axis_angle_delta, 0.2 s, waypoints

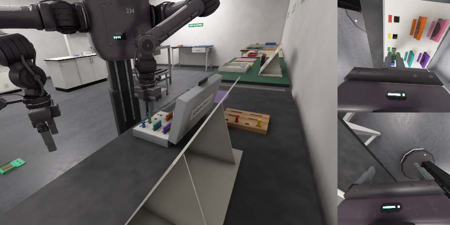R 348 -364 93, 0 0 -100, -100 0 0, 110. L 332 -7 80, 3 -6 -100, 88 47 0, 12. Base. Camera 959 -244 388, -80 43 -42, 49 87 -5

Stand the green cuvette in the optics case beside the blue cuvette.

right position: 0.0 0.0 0.0
left position: 0.0 0.0 -0.5; gripper: 0.0
base: 0.0 0.0 0.0
